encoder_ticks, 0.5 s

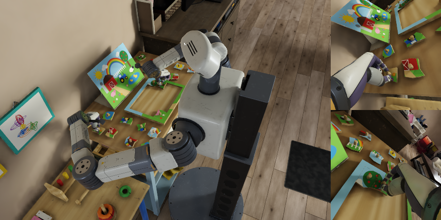R joints 69 59 -90 113 54 -114 150, 444 -371 35, -1 -5 -100, -11 -99 5, 1, tips 16 36 124, 16 58 125, 7 45 63, -10 43 56, -22 42 51. L joints 70 32 -84 78 95 -48 -34, 610 66 27, 1 -4 -100, -34 94 -4, 3, tips 15 -34 125, 16 -60 126, 7 -44 74, -11 -40 66, -21 -39 60. Torso joints 583. Base. Camera -130 685 1108, 31 -59 -74, -91 -42 -5
2838,2716,1026,3335,2666,756,3759,1,16,36,124,16,58,125,7,45,63,-10,43,56,-22,42,51,2848,2415,1097,2934,3133,1506,1664,3,15,-34,125,16,-60,126,7,-44,74,-11,-40,66,-21,-39,60,583,0,0,2048

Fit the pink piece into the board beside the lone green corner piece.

2845,2727,1028,3349,2662,755,3741,8,16,31,124,16,63,125,7,45,63,-10,43,56,-21,41,51,2855,2419,1098,2946,3129,1500,1676,0,16,-46,120,18,-48,121,7,-44,71,-10,-40,63,-21,-39,57,583,0,0,2048
